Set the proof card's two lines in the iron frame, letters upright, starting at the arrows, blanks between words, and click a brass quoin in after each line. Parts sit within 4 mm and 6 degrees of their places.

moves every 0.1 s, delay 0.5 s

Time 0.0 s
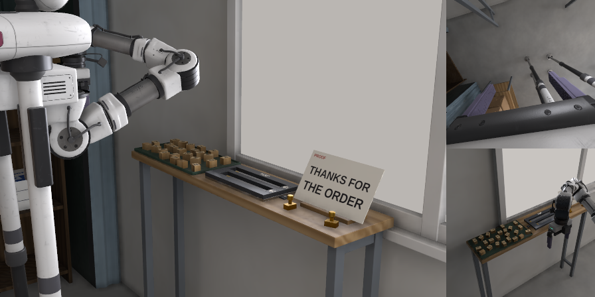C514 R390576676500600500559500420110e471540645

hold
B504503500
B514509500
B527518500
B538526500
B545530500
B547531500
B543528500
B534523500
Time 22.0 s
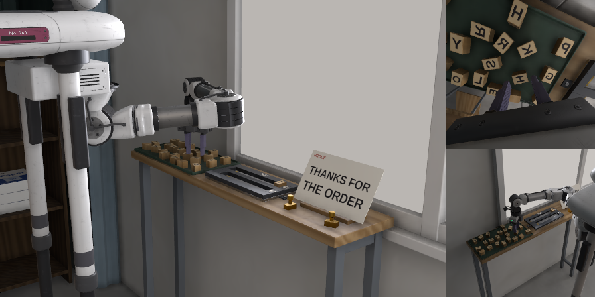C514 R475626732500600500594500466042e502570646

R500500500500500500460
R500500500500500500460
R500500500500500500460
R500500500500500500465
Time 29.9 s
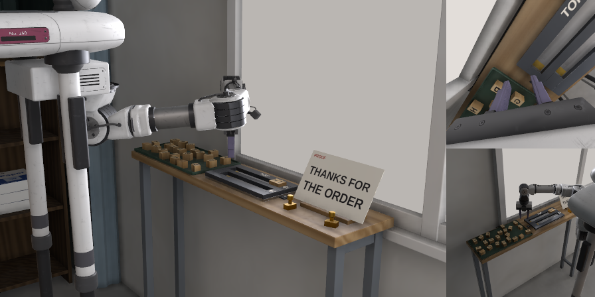C514 R501622725500600500508500400042e502566636

R471500545501478500500e485501547
R471500545500477500500e482502545
R471500545500477500500e479502545
R471501545501478500500e476503546
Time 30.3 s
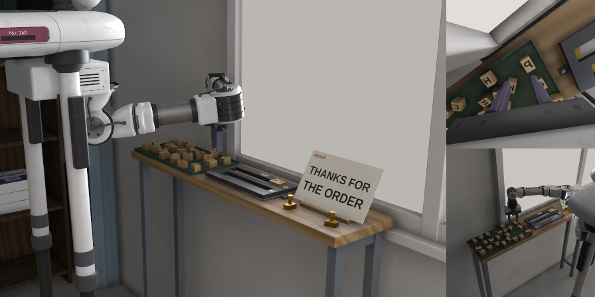C514 R491622742500600499537499407042e500566656

R471500546501478500500e472501545
R472500544501478500500e470502543
R473501541500479500500e468501538
R478502534500483500500
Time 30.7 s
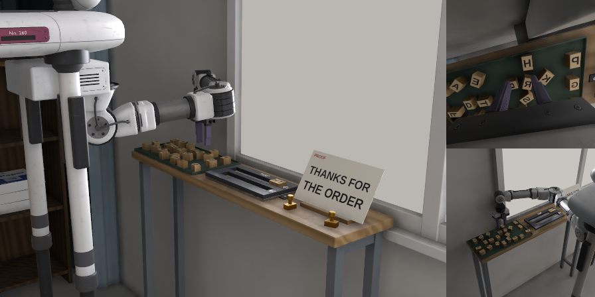C514 R477622764500600499568499427042e492567676

R485501525501488500500
R492501514501493500500
R497500505
R499500501
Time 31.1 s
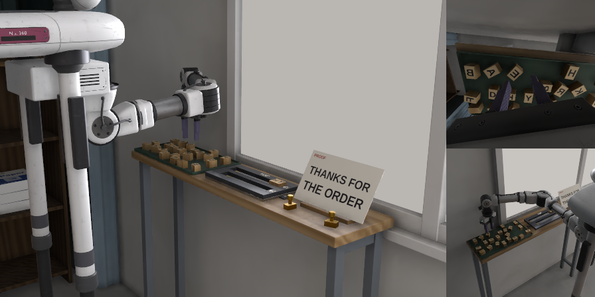C514 R467622781500600500586500449042e479568695

hold
hold
R500507501
R501513502500501500500
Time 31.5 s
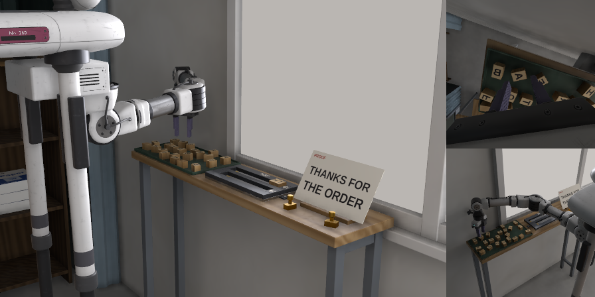C514 R461623790500600500593500463042e473569701

R501516502
R501513501
R500509500
R500505500
R500503500
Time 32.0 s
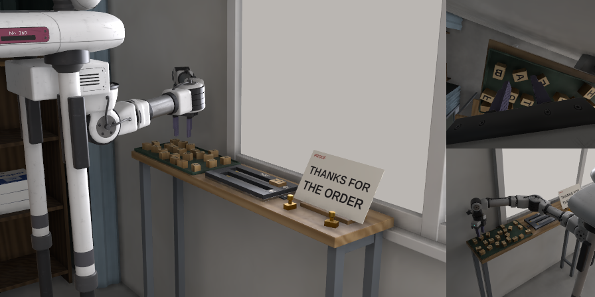C514 R461625791500600500593500463042e472570702

hold
R500500500500500500460
R500500500500500500460
R500500500500500500460
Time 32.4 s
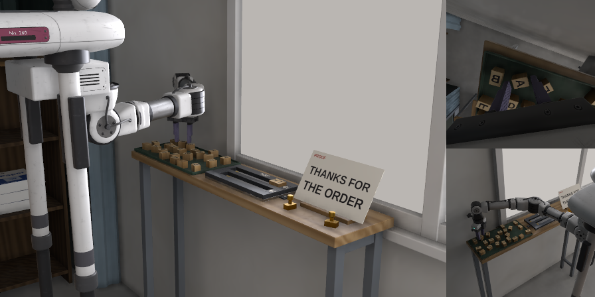C514 R461629791500600500593500463042e472572702

hold
hold
R500500500500500500490
R500499500500500500490
R500494500500500500490
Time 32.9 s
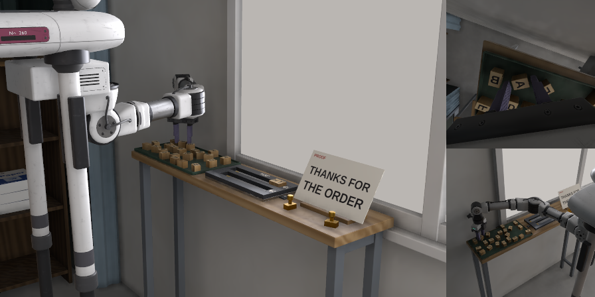C514 R461630791500600500593500463041e472573702

R500488500
R500482500e499489500
R500480500e499487499
R500486500
hold
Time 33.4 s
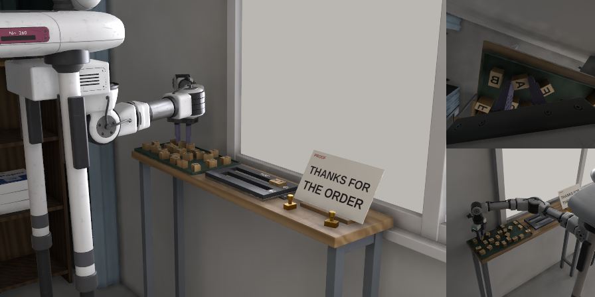C514 R461629791500600500593500463031e472572702

hold
R500500500
hold
hold
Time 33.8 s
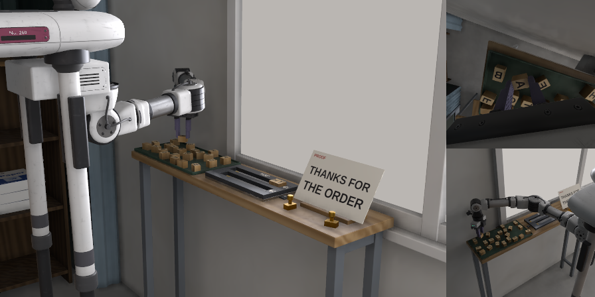C514 R461622791500600500593500463031e472568702

R506497490500498500500
R513494478500495500500
R522493465500492500500
R527495457500489500500e535495458
R529497453500488500500e534496455
R529499451499488500500e531500452
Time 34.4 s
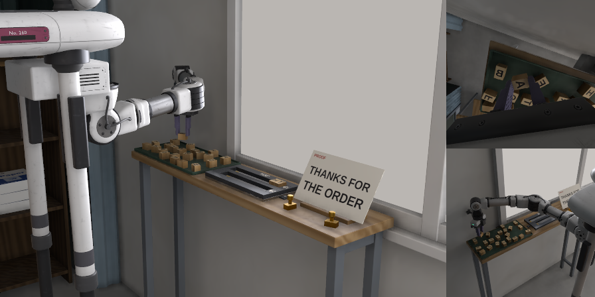C514 R462622790500600500593500464031e473568701

R529500451499488500500e527501452
R530501452499488500500e523501452
R530501452499488500500e520502450
R530500452500489500500e516500452
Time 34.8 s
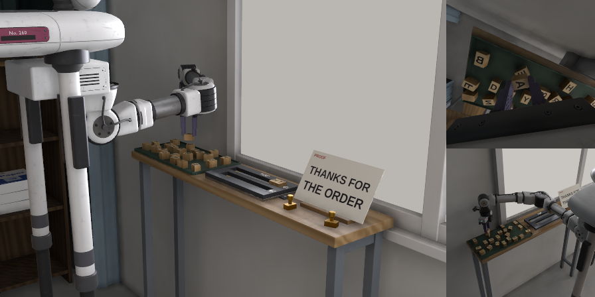C514 R471619775500600501597500475031e487566684

R530500452500489500500e513501451
R530500452499488500500e510504451
R530500453499488500500e507503452
R531500453499488500500e504502453
